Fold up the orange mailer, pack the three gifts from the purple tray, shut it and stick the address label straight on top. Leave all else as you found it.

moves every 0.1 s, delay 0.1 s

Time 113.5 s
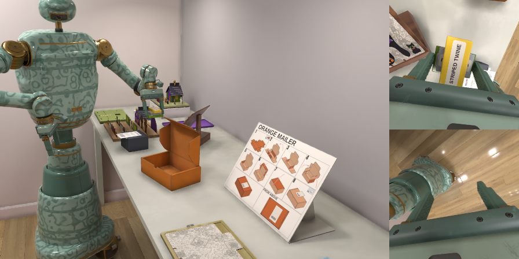C517 R352631613512598513508512401090e279560585 L453609692517594470413500451078e424590770

B515465537
B517461541
B519457546
B522453550
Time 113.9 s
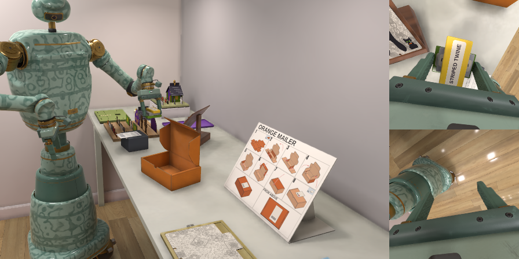C517 R359631601510598514519512403090e289560565 L451609690520594472419500442078e413590765

B524449554
B525446558
L500500498501500500500 B526444561
B528440564
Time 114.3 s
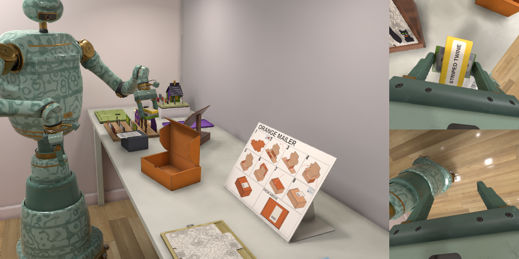C517 R371632584508598516535512407090e308560538 L448609687524594475429500430078e399590755

B529439565
B530437568
B531436569
B532434571
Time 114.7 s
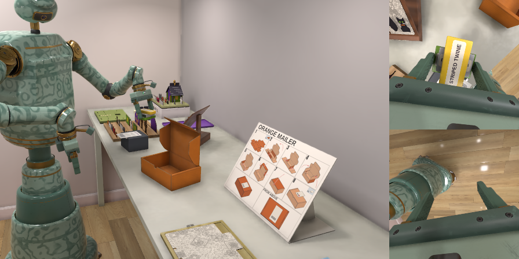C517 R390631567504598517552512416090e337560509 L445609683528594481444500417078e383590740

B532432572
B532433572
B533433573
B532433572
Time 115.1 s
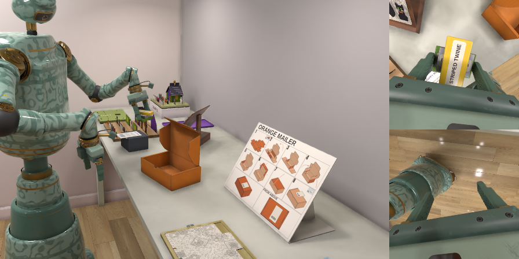C517 R413631553501598518569512429090e375560484 L442609677532594488463500407078e370590720

B531434571
B530437568
B530437568
B528440564
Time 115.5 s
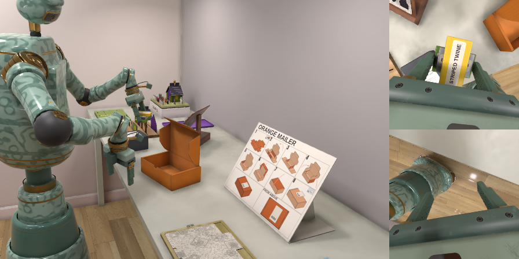C517 R440631544497598517583512445090e416560469 L441609672534594495484500401078e362590698

B527442562
B526444559
B525447556
L500499500 B523451552
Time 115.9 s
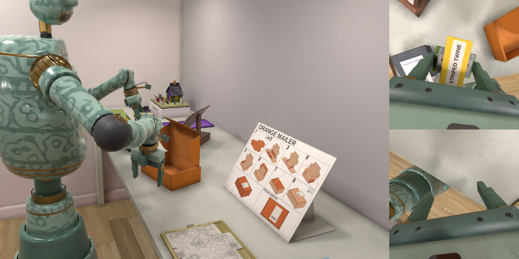C517 R464631541494598516592512462090e455560463 L441609667534594501503500400078e358590677

B520456548
B518460543
B516464538
B514467535
